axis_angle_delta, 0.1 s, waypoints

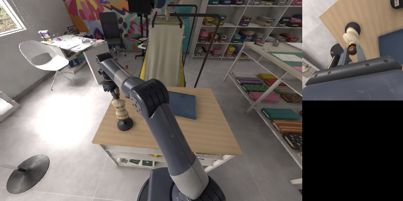R 489 426 1078, -1 -1 -100, 98 -21 -1, 25. Base. Head 6 45. Camera 22 163 1534, 70 7 -71, 10 -100 0

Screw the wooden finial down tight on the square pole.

position: 0.0 0.0 -0.1; rotation: -0.04 -0.01 -1.00 5.1; gripper: 1.5
base: 0.0 -0.1 0.0
head: -0.4 0.0
